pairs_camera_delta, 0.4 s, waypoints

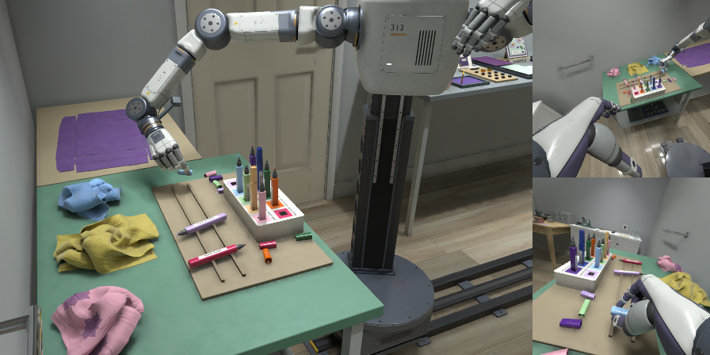R -227 -21 1351, 51 81 30, 24 20 -95, 4, tips 15 32 124, 16 59 126, 7 44 69, -10 41 61, -22 40 55. L 459 -298 1043, -13 69 71, 85 -29 45, 96, tips 15 12 123, 21 -106 124, 4 -106 125, -13 -107 122, -28 -104 102. Base. Camera 1456, 0 -89 -45

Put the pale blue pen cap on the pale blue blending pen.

R: position x=+37 y=-18 z=-34 rotation rx=-17.1 ry=-20.5 rz=+2.8 grip=-4 thumb thumb_x=+0 thumb_y=+5 thumb_z=-2 index index_x=+1 index_y=-4 index_z=-2 middle middle_x=+0 middle_y=+0 middle_z=+0 ring ring_x=+0 ring_y=+0 ring_z=+0 little little_x=+0 little_y=+0 little_z=+0 | L: position x=+0 y=+0 z=+0 | base forward=+0 left=+0 turn_left=+0.0
